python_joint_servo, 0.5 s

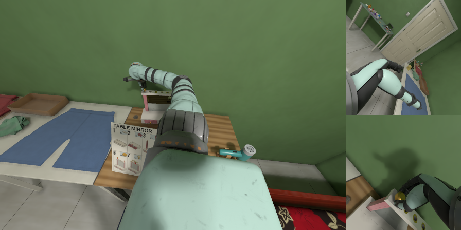R joints 2 79 3 71 71 -88 91, 337 -751 259, -6 0 -100, 17 -98 -1, 20, tips 13 23 104, 17 55 105, 4 55 105. L joints -1 24 -17 141 27 -56 131, 407 108 363, 48 -88 1, -84 -46 29, 81, tips 13 10 103, 18 -89 104, 3 -89 105. Torso joints 328. Base. Head -80 45. Camera 30 -83 720, 9 -70 -71, -98 -17 5
right.servo_j([0.033, 1.384, 0.053, 1.235, 1.236, -1.542, 1.595])
right.gripper.move(0.020)
right.move_thumb(0.013, 0.023, 0.104)
right.move_index(0.017, 0.055, 0.105)
right.move_middle(0.004, 0.055, 0.105)
left.servo_j([-0.013, 0.411, -0.299, 2.465, 0.466, -0.976, 2.293])
left.gripper.move(0.081)
left.move_thumb(0.013, 0.010, 0.103)
left.move_index(0.018, -0.089, 0.104)
left.move_middle(0.003, -0.089, 0.105)
torso.move(0.328)
base.move(0.000, 0.000, 0.000)
head.move(-1.396, 0.777)

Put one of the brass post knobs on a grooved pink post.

right.servo_j([0.038, 1.374, 0.045, 1.227, 1.223, -1.530, 1.590])
right.gripper.move(0.005)
right.move_thumb(0.014, 0.038, 0.100)
right.move_index(0.017, 0.047, 0.102)
right.move_middle(0.003, 0.049, 0.104)
left.servo_j([-0.012, 0.409, -0.300, 2.465, 0.465, -0.977, 2.293])
head.move(-1.395, 0.777)
